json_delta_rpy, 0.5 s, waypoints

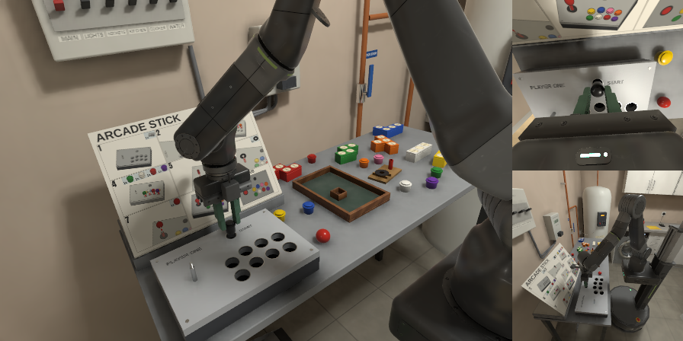R 491 253 900, 0 0 -100, 0 -100 0, 26. Base. Camera -24 470 1305, 77 -45 -46, -54 -84 -9

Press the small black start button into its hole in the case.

{"arm": {"position": {"x": 0.2, "y": -0.3, "z": -25.3}, "rotation": {"roll": 0.1, "pitch": 0.0, "yaw": 0.0}, "grip": 0.14}, "base": {"forward": 0.0, "left": 0.1, "turn_left": 0.0}}
